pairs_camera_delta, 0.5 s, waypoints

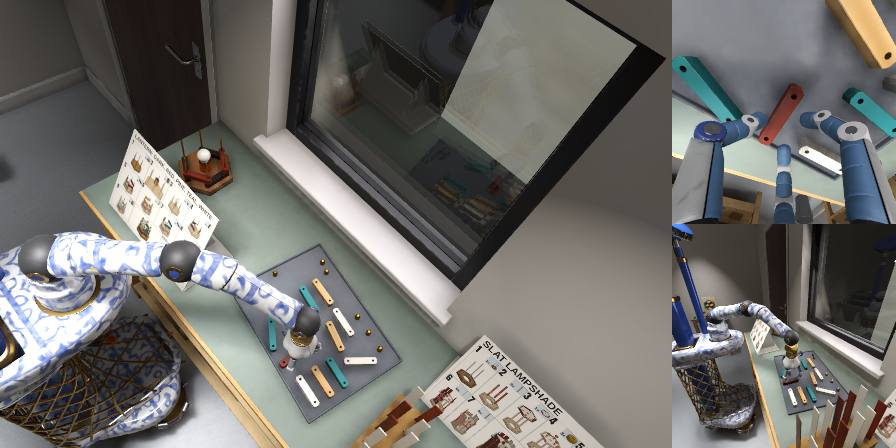R -111 371 1384, -15 53 84, 62 71 -34, 43, tips 0 -30 147, 26 15 147, -26 15 147. Base. Camera 1423, 15 -53 -83

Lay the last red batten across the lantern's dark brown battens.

position x=-4 y=+13 z=+23 rotation rx=+0.0 ry=+0.0 rz=-0.1 grip=-11 thumb thumb_x=+0 thumb_y=+6 thumb_z=+0 index index_x=-5 index_y=-3 index_z=+0 middle middle_x=+5 middle_y=-3 middle_z=+0 | base forward=+0 left=+0 turn_left=+0.0
